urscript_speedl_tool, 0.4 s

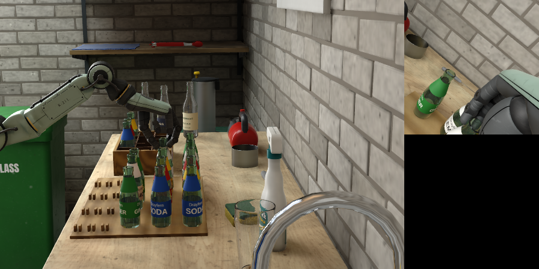R -118 411 1756, 19 98 3, 97 -19 14, 17, tips 19 37 148, 31 71 150, 8 74 149, -13 49 75. Base. Camera 1466, 0 22 98, 100 1 0

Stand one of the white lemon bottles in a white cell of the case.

speedl(in_tool([0.142, -0.052, -0.091, -0.01, 0.04, -0.08]), a=5)
rq_move(253)
set_thumb([0.003, 0.008, -0.005])
set_index([0.000, -0.005, -0.004])
set_middle([-0.002, -0.005, -0.002])
set_ring([0.000, 0.003, -0.009])
set_base([0.000, 0.000, 0.000])
